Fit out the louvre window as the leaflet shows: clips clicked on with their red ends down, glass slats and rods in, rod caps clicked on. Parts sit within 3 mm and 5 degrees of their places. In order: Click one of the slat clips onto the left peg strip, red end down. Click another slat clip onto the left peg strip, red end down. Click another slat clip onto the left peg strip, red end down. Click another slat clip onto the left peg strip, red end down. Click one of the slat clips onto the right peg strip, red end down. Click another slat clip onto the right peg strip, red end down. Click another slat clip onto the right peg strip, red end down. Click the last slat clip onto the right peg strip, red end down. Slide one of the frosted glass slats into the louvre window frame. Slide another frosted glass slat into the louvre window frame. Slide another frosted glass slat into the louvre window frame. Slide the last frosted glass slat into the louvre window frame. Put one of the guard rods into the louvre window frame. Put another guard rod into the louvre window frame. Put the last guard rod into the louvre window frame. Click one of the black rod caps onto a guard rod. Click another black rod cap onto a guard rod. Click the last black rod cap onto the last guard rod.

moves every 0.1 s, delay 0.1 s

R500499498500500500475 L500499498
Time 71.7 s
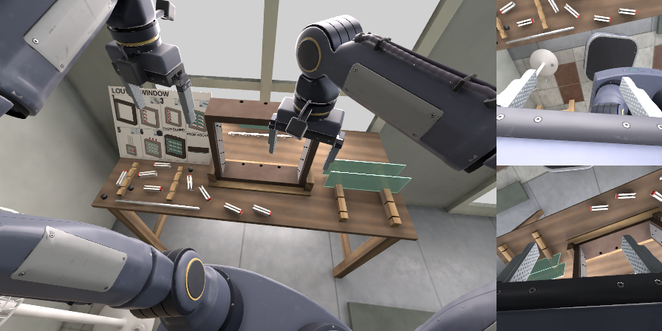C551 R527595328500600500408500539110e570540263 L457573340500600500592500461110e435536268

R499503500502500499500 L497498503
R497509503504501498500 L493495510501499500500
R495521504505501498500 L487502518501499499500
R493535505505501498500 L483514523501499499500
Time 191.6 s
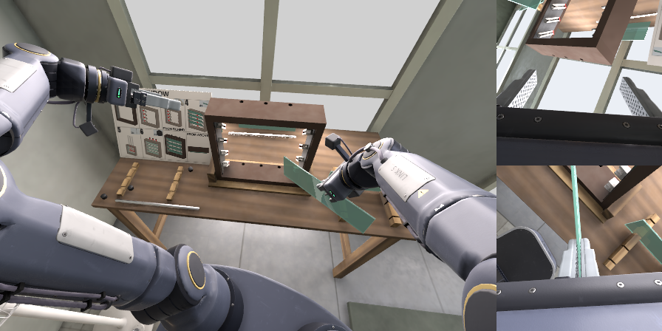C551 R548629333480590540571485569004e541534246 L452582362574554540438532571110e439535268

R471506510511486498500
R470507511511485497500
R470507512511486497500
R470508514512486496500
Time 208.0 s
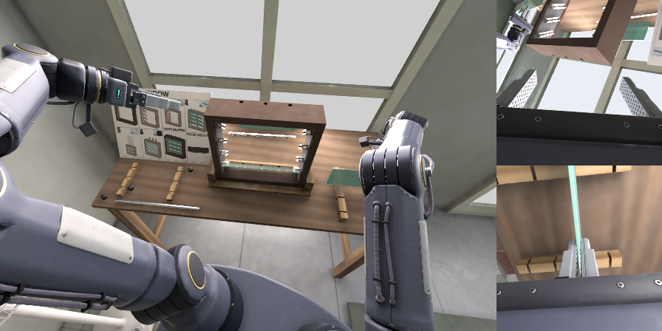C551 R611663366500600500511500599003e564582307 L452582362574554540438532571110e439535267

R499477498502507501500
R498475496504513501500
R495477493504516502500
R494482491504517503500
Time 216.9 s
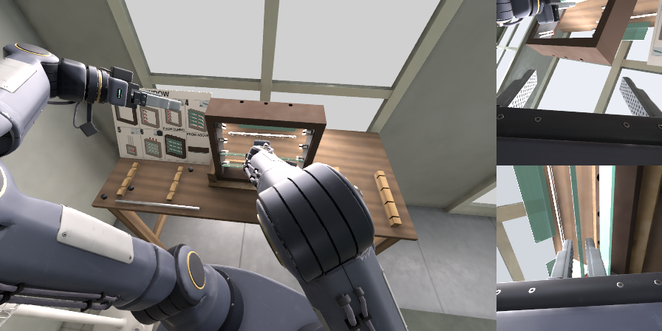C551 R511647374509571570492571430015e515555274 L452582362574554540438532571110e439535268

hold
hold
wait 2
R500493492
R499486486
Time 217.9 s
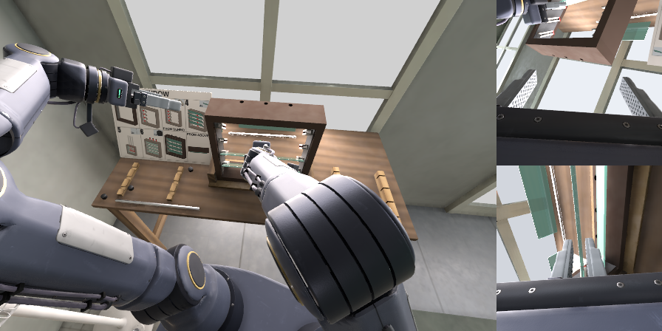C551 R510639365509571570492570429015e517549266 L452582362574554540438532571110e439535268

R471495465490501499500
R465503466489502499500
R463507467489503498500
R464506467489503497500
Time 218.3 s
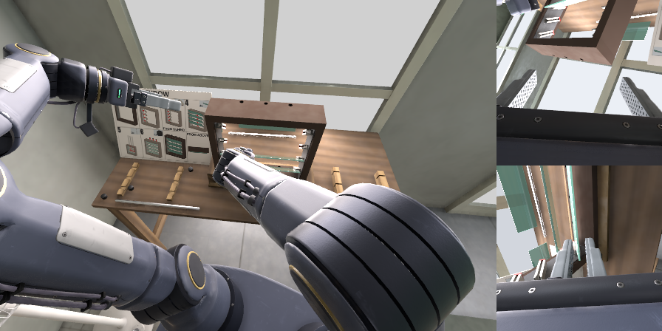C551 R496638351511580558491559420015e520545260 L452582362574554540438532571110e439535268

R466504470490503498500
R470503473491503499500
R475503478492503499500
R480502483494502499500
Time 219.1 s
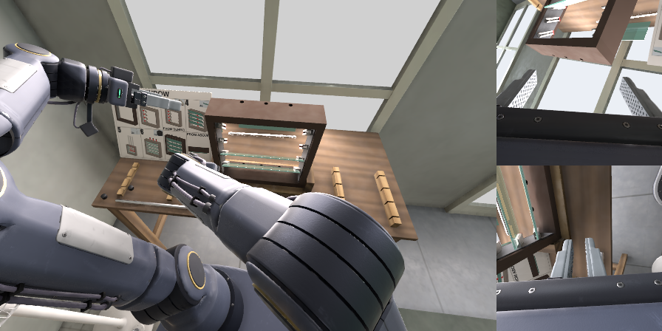C551 R478640335518590541488543411015e513549261 L452582362574554540438532571110e439535268

hold
B506504505
B516511513
B526518522
B535524530
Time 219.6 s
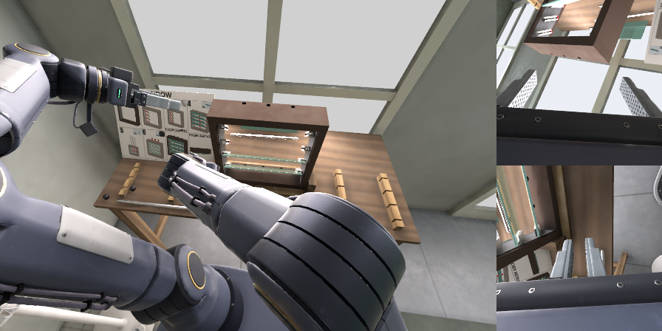C551 R477640336517589541488543411015e513549262 L452582362574554541437532571110e439535269

B542530535
B547534539
B550536542
B549535542
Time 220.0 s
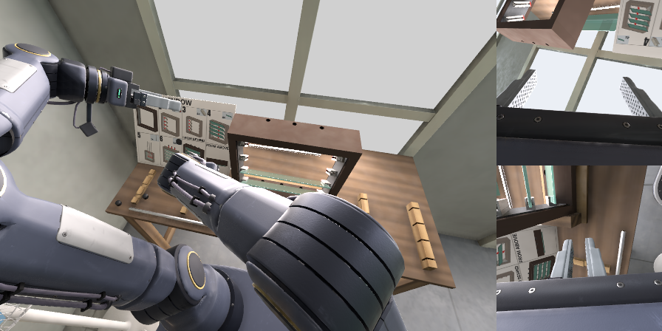C551 R477640336517590541488543411015e512549265 L452582362574554540437532571110e438535271

B547533540
B542530536
B536525530
B527519523
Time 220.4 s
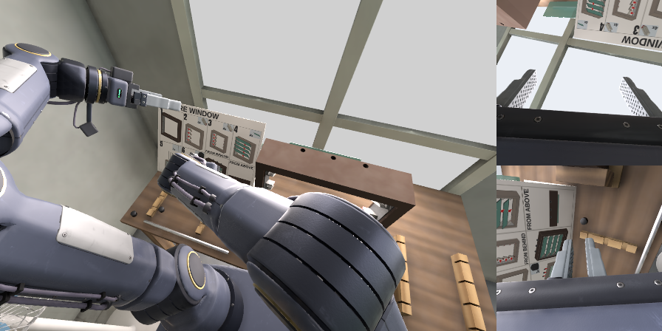C551 R477640335517590541488543410015e513549260 L452582362574554540438532571110e439535267

B517511515
hold
hold
hold
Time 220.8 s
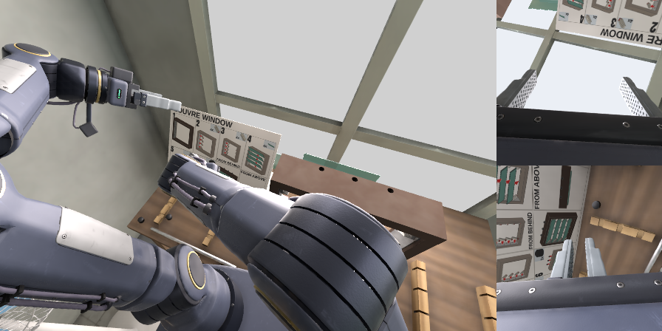C551 R478640335518590541488543410015e514549259 L452582361574554540438532571110e440535266

hold
hold
hold
hold
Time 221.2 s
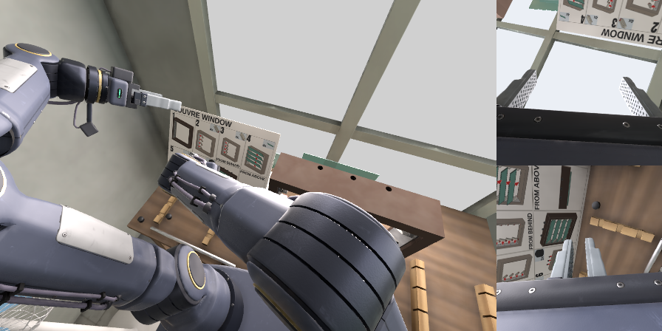C551 R478640335517590541488543411015e513549261 L452582362574554540438532571110e439535268

R503488496500502504500 L503495498502503503460
R507475494499504508500 L507493499504506506460
R515466495498505511500 L518494503506509508460
R521464496498505512500 L527496508507511509500
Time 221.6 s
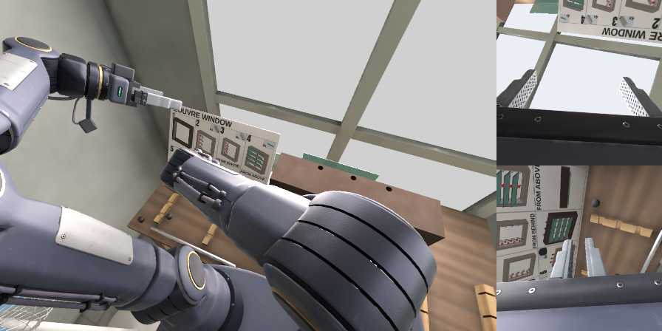C551 R479635334513591540483542411015e518546259 L453581362573556539440527575110e439535267

R526462497498506513500 L534499513508511510460
R529461497497506515540 L539502515508511511460
R532461497496506515540 L543505517508511512460
R534463497496506514540 L543506519508511513460
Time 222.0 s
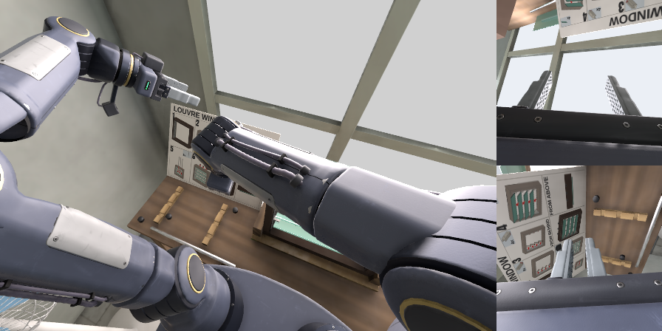C551 R489618333497593536467533412015e538537255 L467581368570563533451510586070e437536271

R535466495495506514540 L543509521507510514460
R537467494495506514540 L544512522506509515500
R539470493494506514540 L543515524505507515500
R541473490494506513540 L540517524503506515500
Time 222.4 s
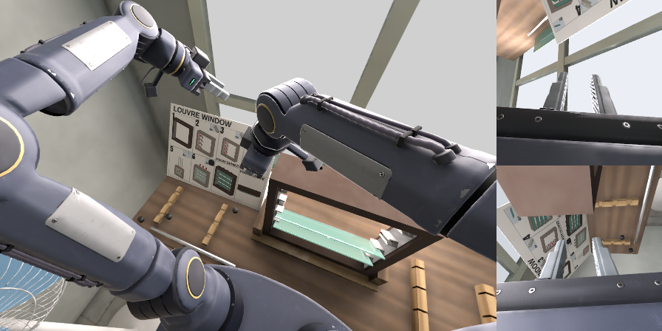C551 R504603331480593531453519414041e557534248 L486585377561574529465492593026e435537283

R542476488494506512540 L538521524501505516500
R544480486493507511540 L536524525499505517500
R544484484493507510540 L532526525497504517500
R546486482492507509540 L529530525496504517500
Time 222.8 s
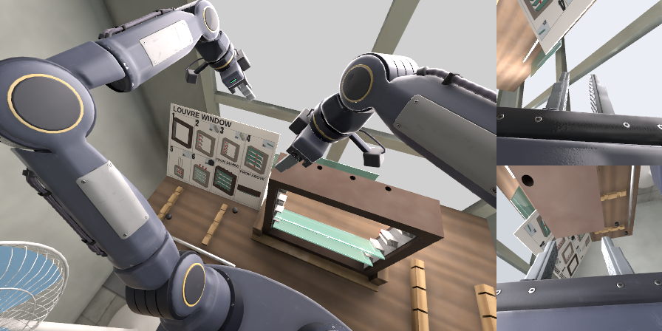C551 R522593327465590525443501418065e570534239 L503594389544586526477483596026e440542304

R546489479492507508530 L525533523494505516500
R545490478492507507500 L520535522492506516500
R544492477492508505500 L513537520492508514500
R544493475491509504500 L507541517492510512500
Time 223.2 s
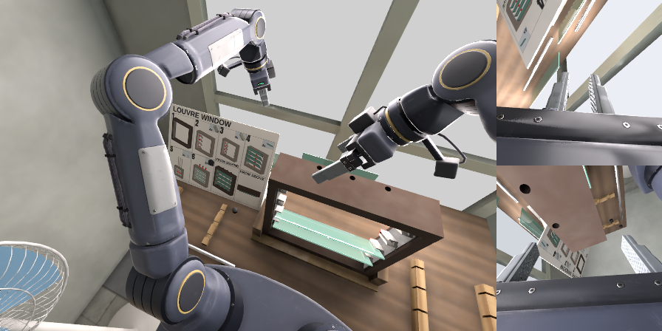C551 R542588318456588519436484425110e577535229 L514609399522596514488488599026e457552326

R544494473491509503500 L498543513493512510500
R543494472492509502500 L490542510495514508500
R541493471492510501500 L482542506497516507500
R541493470492511501500 L477543503498517505500
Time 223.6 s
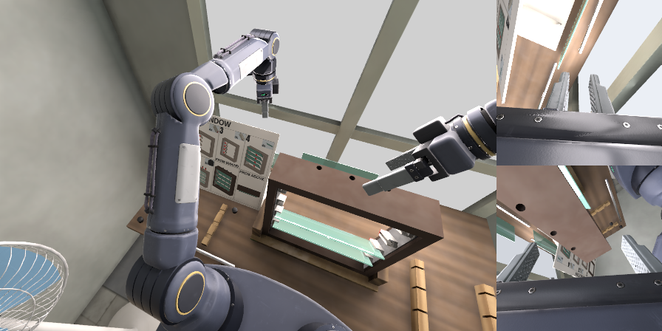C551 R562585307453587515427471437110e580537220 L513628406507600501508498600026e468566338

R541492469492511500500 L474545501500516504500e485512509
R540492468492511499500 L476544499501515503500
R540492468491513499500 L481536498501511501500
R540492467492513499500 L487528498501507500500
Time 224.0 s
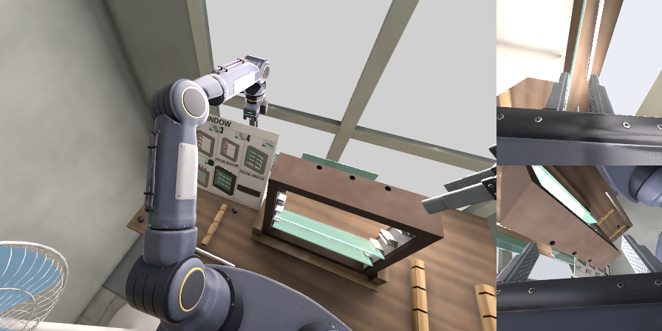C551 R579581294454588513419464454110e581539212 L504647407500600499532501595026e464571342

R537493468493513499500e502503490 L493521498
R533494471493512499500 L497515499
R525497476494510499500 L499508500500500500500
R517500482495509499500 L499502499
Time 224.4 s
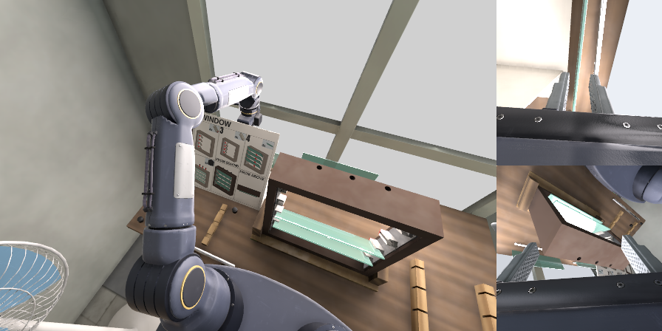C551 R596578280457589512412461475110e581540207 L500657407500600500538500593026e461573344

R508500490497505499500
hold
hold
hold
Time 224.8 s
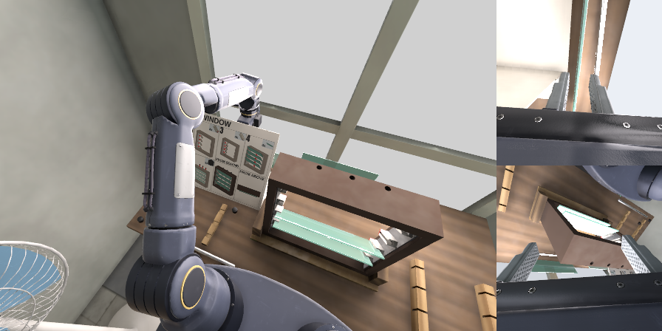C551 R600578275458590511410460484110e580541206 L500658407500600499538500592026e461574344

hold
R499500499 L499499499
L498499500
R499500500
hold
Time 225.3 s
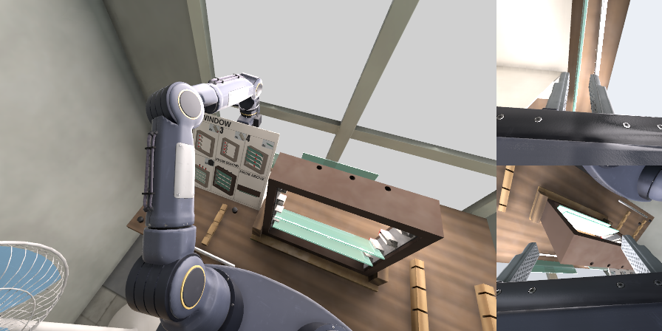C551 R600579276458590511410460484110e580541206 L500658407500600499538500592026e461574344

hold
hold
L499508498501501500500
L498518498501502500500
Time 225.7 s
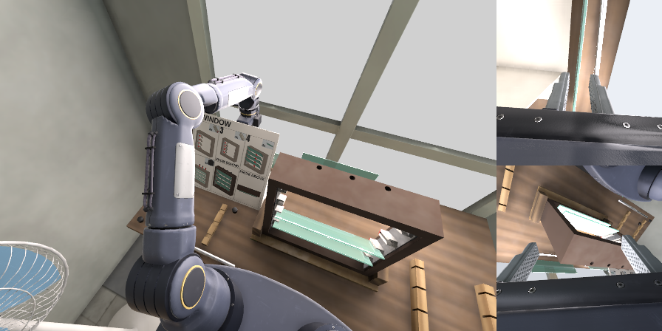C551 R600579276458590511410460484110e580540206 L500658407500600500538500592026e461574344

L498523499
L500522500
L500517499
L500511499
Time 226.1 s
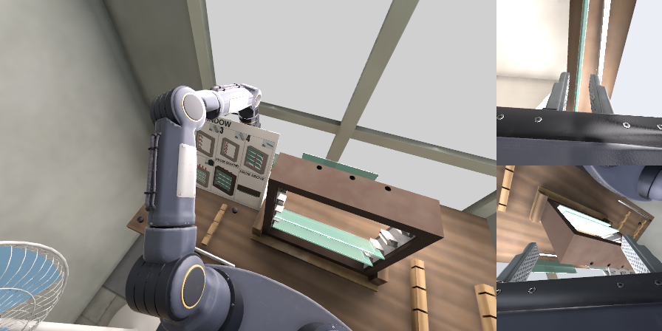C551 R600579276458590511410460484110e580540206 L499668407500600500540500592026e461577345

L500505499
hold
L499499499
L499499499500500500474
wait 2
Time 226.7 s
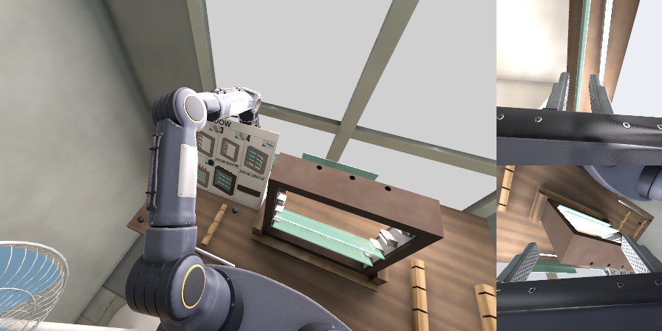C551 R600579276458590511410460484110e580540206 L499670407500600500540500592026e462578346

hold
hold
hold
hold
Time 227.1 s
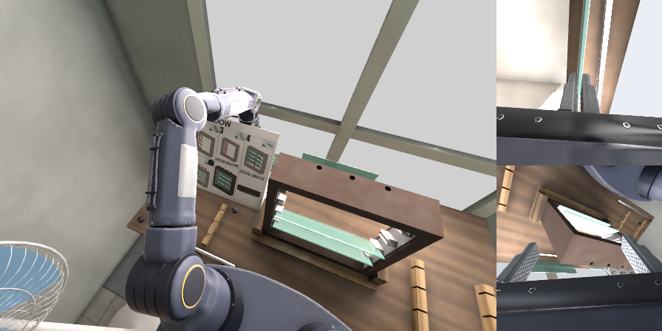C551 R600579276458590511410460484110e580540206 L499670407500600500540500592004e462578346

hold
L500496499
L500492499
L500487500
R499499498 L500482500
L500473500501501500500e496491495
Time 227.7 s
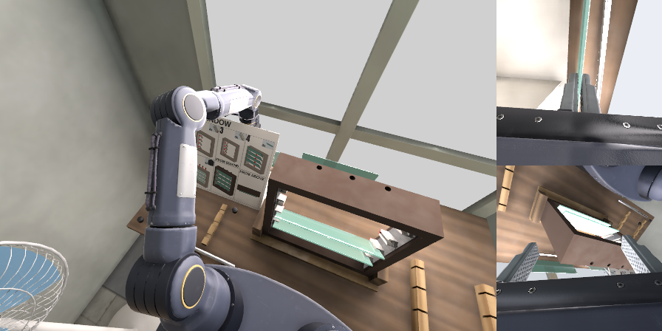C551 R600579276458590511410460484110e580540206 L499667407500600500540500592004e461577345

L501466500501501499500
L502462500500502498500
L504463500500503498500
L505461500501503498500
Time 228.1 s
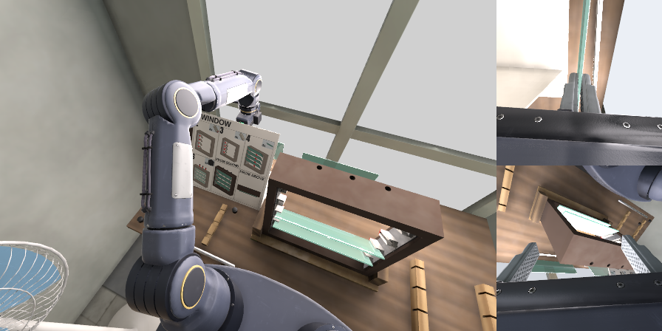C551 R600578276458590511410460484110e580541206 L500655407501600501541499591004e460572343

L504460500501503498500
L506454500501504497500
L507448499501506497500
L508447498502507497500
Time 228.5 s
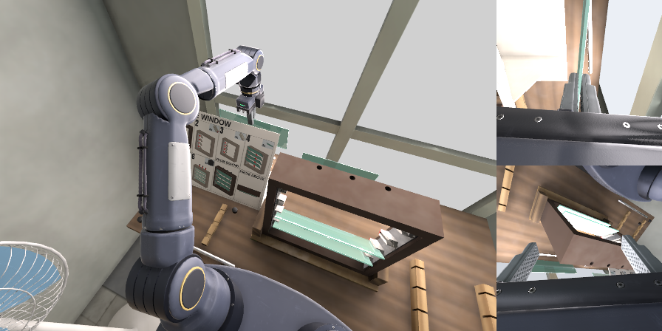C551 R600578276458590511410460484110e580541206 L503634407506600502547496588004e460567339

L509446497502508496500
L509446495502509496500
L510447494503509496500
L510448492504510497500
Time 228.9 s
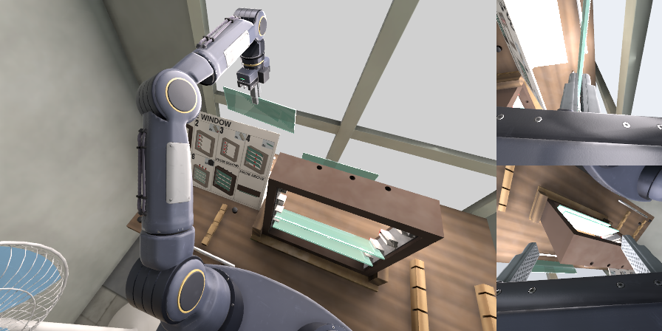C551 R600578276458590511410460484110e580541206 L507611406511599503558491581004e462563336

L510447490504512497500
L511449487504513497500
L512450484505515497500
L512453481506516497500
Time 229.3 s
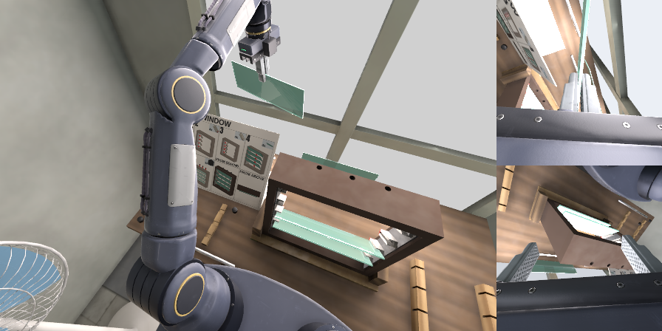C551 R600578276458590511410460484110e580541206 L512588401517598507571483568004e468560333

L511456478507516498500
L511462476507516499500
L511467475507517499500e496487487
L510472474507517499500e490486486
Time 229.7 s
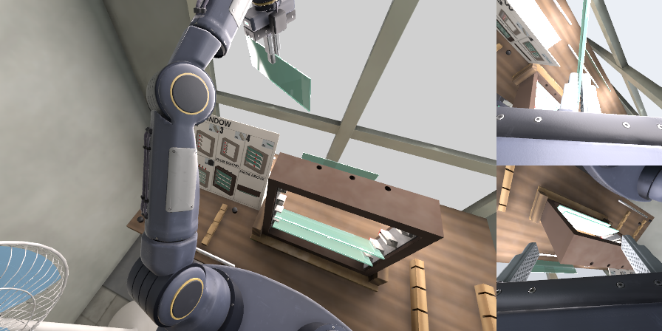C551 R600579276458590511410460484110e580541206 L517570392522597512585475546004e471555328

L508477473507516500500e489486484
L508480471507517500500
L508482471507517500500
L508484471507516501500
